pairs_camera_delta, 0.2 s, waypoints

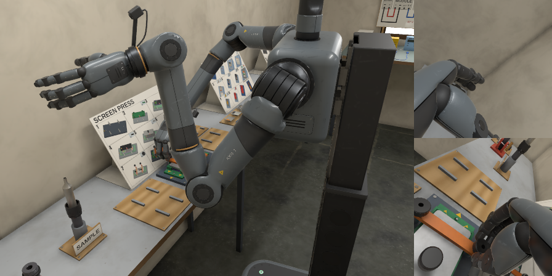R -152 66 1298, 3 87 49, -51 43 -74, 17, tips 16 30 123, 25 64 124, 6 63 124, -13 41 63. L -294 -130 665, -93 2 36, 28 -60 75, 96, tips 17 13 122, 29 -106 123, 6 -107 125, -18 -107 121. Base. Camera 1545, -3 -88 -48

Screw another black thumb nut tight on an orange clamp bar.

R: position x=-2 y=-1 z=-2 rotation rx=+0.8 ry=+47.4 rz=+26.7 grip=-14 thumb thumb_x=+3 thumb_y=+20 thumb_z=-7 index index_x=-1 index_y=-12 index_z=-4 middle middle_x=+0 middle_y=-11 middle_z=-4 ring ring_x=+0 ring_y=+0 ring_z=-4 | L: position x=-1 y=+0 z=-1 rotation rx=+0.0 ry=+0.0 rz=-0.1 | base forward=+0 left=+0 turn_left=+0.0
